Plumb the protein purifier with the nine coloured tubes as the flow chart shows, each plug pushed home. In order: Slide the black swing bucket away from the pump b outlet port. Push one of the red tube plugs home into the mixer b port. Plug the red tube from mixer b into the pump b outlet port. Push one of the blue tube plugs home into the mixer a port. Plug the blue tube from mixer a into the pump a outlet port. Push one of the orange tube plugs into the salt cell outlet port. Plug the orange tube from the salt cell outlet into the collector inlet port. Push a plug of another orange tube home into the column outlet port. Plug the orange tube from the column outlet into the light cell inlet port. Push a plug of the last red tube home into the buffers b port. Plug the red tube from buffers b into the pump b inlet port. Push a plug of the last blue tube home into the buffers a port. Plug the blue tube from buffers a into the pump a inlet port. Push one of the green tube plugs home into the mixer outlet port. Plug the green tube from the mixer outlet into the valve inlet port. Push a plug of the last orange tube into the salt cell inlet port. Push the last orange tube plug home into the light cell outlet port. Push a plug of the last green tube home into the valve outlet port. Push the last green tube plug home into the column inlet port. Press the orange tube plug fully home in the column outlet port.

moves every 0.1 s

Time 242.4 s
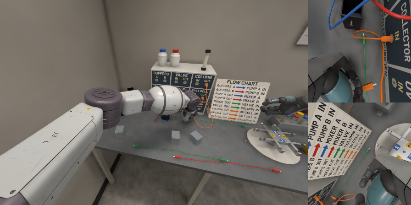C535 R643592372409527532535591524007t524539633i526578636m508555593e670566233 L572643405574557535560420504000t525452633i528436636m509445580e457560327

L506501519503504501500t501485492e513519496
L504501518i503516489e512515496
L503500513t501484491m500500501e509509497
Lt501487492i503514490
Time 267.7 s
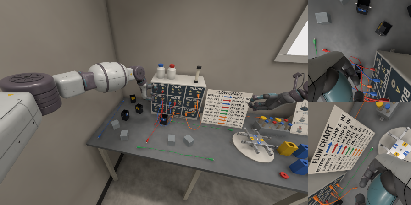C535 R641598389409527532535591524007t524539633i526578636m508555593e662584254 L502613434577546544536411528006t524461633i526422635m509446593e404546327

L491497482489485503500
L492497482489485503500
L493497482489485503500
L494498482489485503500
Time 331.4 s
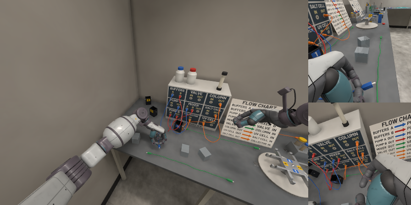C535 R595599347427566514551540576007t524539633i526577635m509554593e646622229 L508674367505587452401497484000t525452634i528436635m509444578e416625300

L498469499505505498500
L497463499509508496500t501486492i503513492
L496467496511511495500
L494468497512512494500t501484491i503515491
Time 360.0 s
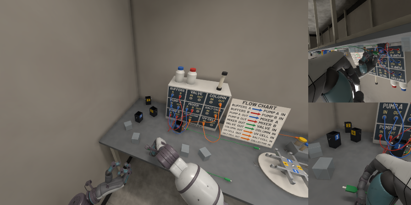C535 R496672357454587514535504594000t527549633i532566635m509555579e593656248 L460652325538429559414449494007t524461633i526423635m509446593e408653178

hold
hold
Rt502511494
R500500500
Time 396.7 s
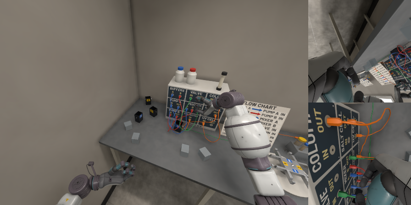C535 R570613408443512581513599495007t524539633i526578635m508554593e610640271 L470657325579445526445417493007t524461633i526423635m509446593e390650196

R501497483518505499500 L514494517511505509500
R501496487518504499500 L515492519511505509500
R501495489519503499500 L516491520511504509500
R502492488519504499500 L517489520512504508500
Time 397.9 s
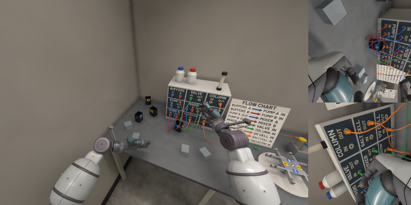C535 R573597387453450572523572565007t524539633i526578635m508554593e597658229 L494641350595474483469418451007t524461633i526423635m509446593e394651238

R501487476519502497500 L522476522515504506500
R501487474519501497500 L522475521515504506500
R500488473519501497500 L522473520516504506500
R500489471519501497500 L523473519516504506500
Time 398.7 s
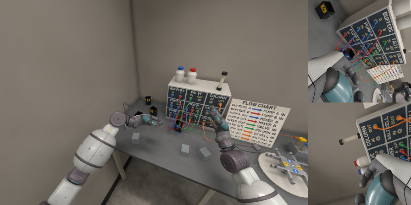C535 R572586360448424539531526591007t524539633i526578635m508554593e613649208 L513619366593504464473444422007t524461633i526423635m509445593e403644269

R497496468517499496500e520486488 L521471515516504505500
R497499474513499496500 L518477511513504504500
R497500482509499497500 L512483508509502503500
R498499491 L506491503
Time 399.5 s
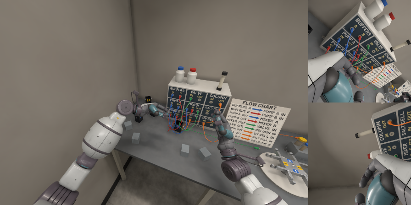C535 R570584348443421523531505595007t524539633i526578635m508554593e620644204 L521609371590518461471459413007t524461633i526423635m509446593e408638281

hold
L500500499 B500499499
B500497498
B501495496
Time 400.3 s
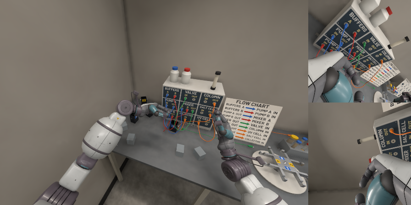C535 R570584348443421523531505595007t524539633i526578635m508554593e619644204 L521609371590518461471459413007t524461633i526423635m509446593e407638280

B502482487
B502480486
B502478485
B503475483
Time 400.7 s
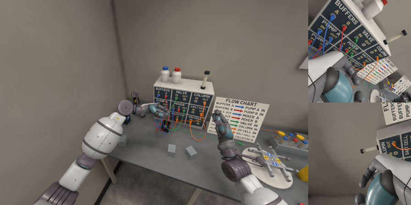C535 R570584348443421523531505595007t524539633i526578635m508554593e618644204 L521609371590518461471459413007t524461633i526423635m509446593e406638280

R501500500 B503473481
B503472479
B503470478
B503468477
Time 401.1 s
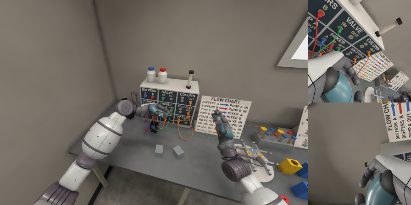C535 R570584348443421523531505595007t524539633i526578635m508554593e618644205 L521609371590518461471459413007t524461633i526423635m509446593e406638279

B503467476
L501500500 B504466475
B504464475
B504462474
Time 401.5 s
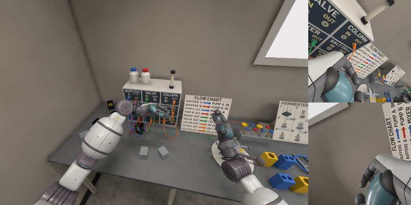C535 R570584348443421523531505595007t524539633i526578635m508554593e620644204 L521609371590518461471459413007t524461633i526423635m509446593e408638281

B503461473
B503461472
B504461471
B504460471
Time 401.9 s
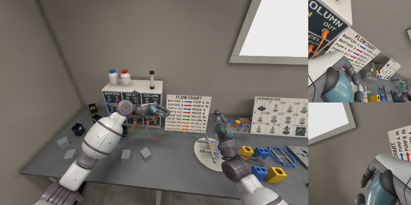C535 R570584348443421523531505595007t524539633i526578635m508554593e618644205 L521609371590518461471459413007t524461633i526423635m509446593e405638279

B504459471
B504459471
B504459470
B504459470
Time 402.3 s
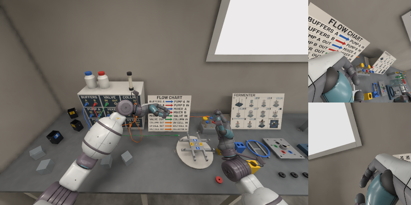C535 R570585348443421523531505595007t524539633i526578635m508554593e618644205 L521609371590518461471459413007t524461633i526423635m509446593e405638279

B504459471
B504459471
B504460471
B504461472
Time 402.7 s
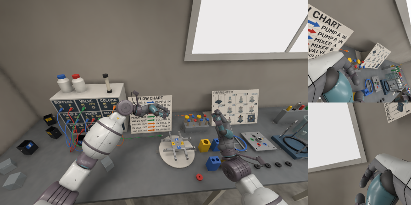C535 R570585348443421523531505595007t524539633i526578635m508554593e618644205 L521609371590518461471459413007t524461633i526423635m509446593e405638279

B503462473
B503463473
B503464474
B504465475
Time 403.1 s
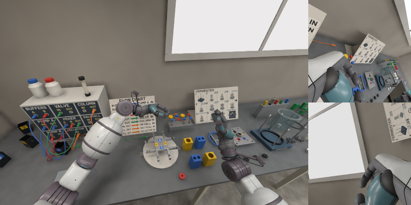C535 R570584348443421523531505595007t524539633i526578635m508554593e618644205 L521609371590518461471459413007t524461633i526423635m509446593e405638280

B504466476
B503468477
B503470478
B503471480
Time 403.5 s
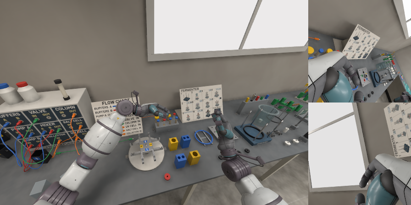C535 R570585348443421523531505595007t524539633i526578635m508554593e618644205 L521609371590518461471459413007t524461633i526423635m509446593e405638280

B503473481
B503476483
B502478484
B502480485
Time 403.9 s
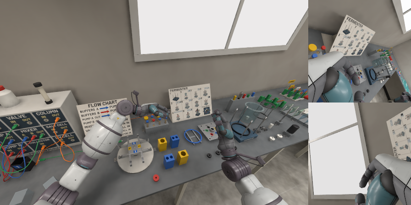C535 R570585348443421523531505595007t524539633i526578635m508554593e619644204 L521609371590518461471459413007t524461633i526423635m509446593e406638280

B502482487
B502484489
B502486490
B501489492
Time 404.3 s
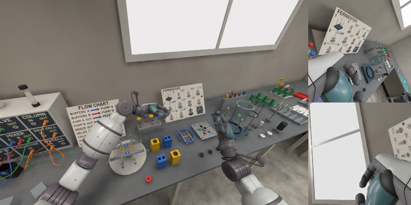C535 R570585348443421523531505595007t524539633i526578635m508554593e619644204 L521609371590518461471459413007t524461633i526423635m509446593e407638281

B501492494
B501494496
hold
hold
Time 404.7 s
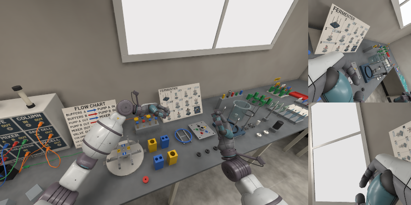C535 R570585348443421523531505595007t524539633i526578635m508554593e619644204 L521609371590518461471459413007t524461633i526423635m509446593e407638281

hold
hold
hold
hold
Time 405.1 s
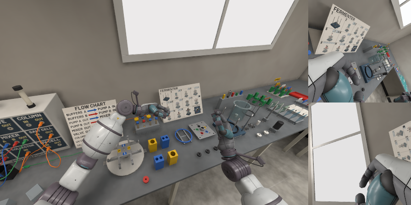C535 R570584348443421523531505595007t524539633i526578635m508554593e620644204 L521609371590518461471459413007t524461633i526423635m509446593e408638281

L493501511500498503500
L484501523500497506500
L475501535500495509500
L472503541500494512500
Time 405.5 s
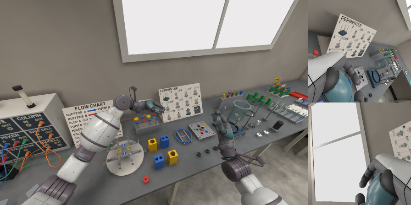C535 R570584348443421523531505595007t524539633i526578635m508554593e620644204 L514610382590527466480456412007t524461633i526423635m509446593e405633286

L470504545500493514500e492474525
L471505545501493514500
L473509543502494514500
L473512543503494515500
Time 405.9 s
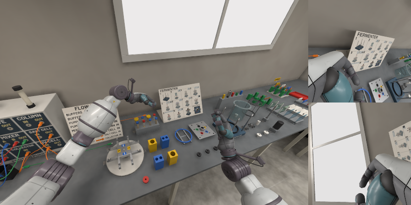C535 R570584348443421523531505595007t524539633i526578635m508554593e619644204 L502613399586543473495455411007t524461633i526423635m509446593e401622296

L473515543503494516500
L474518542503494516500e502478519
L475520542504494516500e506481518
L477523541504494516500
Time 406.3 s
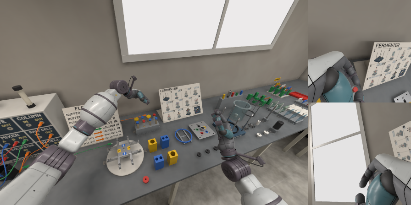C535 R570584348443421523531505595007t524539633i526578635m508554593e620644204 L489623420575564483513460409007t524461633i526423635m509446593e402612304

L478525539505494517500
L478528537505495517500
L479532535506495517500
L481536532506495518500
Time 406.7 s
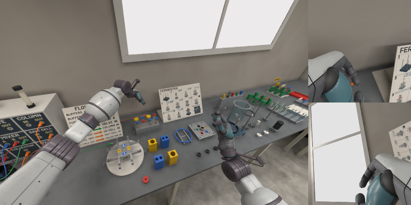C535 R570584348443421523531505595007t524539633i526578635m508554593e620644204 L479636436558581492528472408007t524461633i526423635m509446593e406605311

L484542526506495518500e515498507
L486545521507496518500e516504504
L489550516507496519500
L492551513507496519500
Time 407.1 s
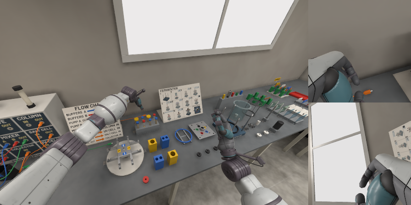C535 R570585348443421523531505595007t524539633i526578635m508554593e620644204 L472653444538592501537486408007t524461633i526423635m509445593e412605314

L495549510507497517500e512499505
L497545508506498514500e509491508
L498536507504498508500e510492507
L498529505501499503500e510496506
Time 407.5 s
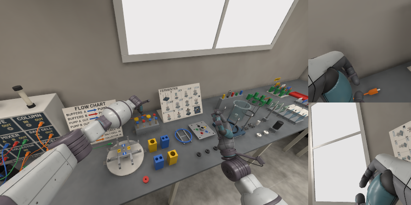C535 R570585348443421522531505595007t524539633i526578635m508554593e620644204 L469673449519598509542500409007t524461633i526423635m509445593e417602317

L499522503e508498504
L500515503e506498503
L501506502e503498502
L500503500
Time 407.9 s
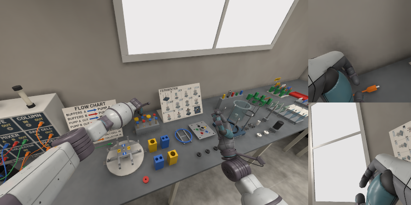C535 R570584348443421523531505595007t524539633i526578635m508554593e620644204 L468678449519598509541500409007t524461633i526423635m509445593e420601318

hold
hold
L504510505500499500500e512497504
L507520509e524494509
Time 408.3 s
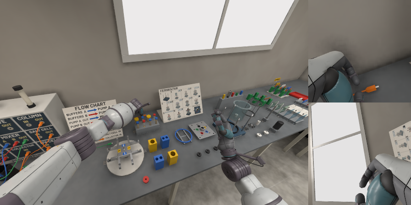C535 R570584348443421522531505595007t524539633i526578635m508554593e620644204 L470681451519598509542500409007t524461633i526423635m509445593e422601319

L507521507e521495507
L503515503e511497503
L500510500e505498502
L498506499e502498501
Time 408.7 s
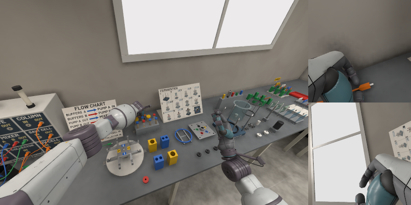C535 R570584348443421522531505595007t524539633i526578635m508554593e620644204 L471686452519598509542500409006t524461633i526423635m509445593e428599321

Le501499500
hold
hold
Li500501500
Lt499497501i500505501
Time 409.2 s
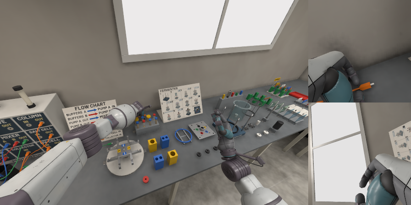C535 R570585348443421523531505595007t524539633i526578635m508554593e620644204 L470687452519598509542500409006t525461632i526423635m509445593e428599321

hold
Li501505500
L500504500t500497501i501505500
Li501505500
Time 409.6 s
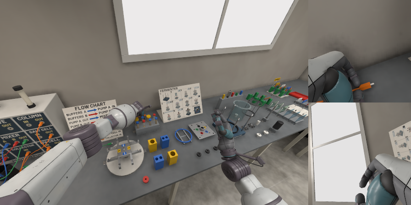C535 R570585348443421523531505595007t524539633i526578635m508554593e620644204 L471686452519598509542500409000t524458633i527429635m509445593e428599322

Lt500497500i500505500
Lt500497500i500504500
Lt500497501
Lt500501501i500501500
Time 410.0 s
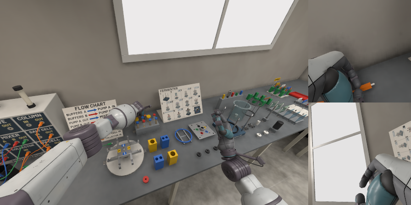C535 R570585348443421522531505595007t524539633i526578635m508554593e620644204 L471686452519598509542501409000t524455633i528434636m509446593e428599321

Lt501492496i502509495m500500498
Lt503483491i504517489m500501496
L500503500t503476487i505522484
L499498500i504520486m500500496
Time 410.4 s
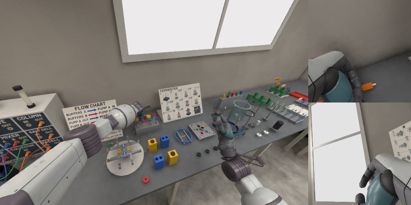C535 R570584348443421523531505595007t524539633i526578635m508554593e620644204 L471687452519598509542500409000t525451631i528438633m509446590e428599321

L500492500t503482491i504517489m500500496
L500485500t502484492i503516490m500500496
L500480499t502487494i503513492m500500496
L500476499t501490496i502510494m500500496
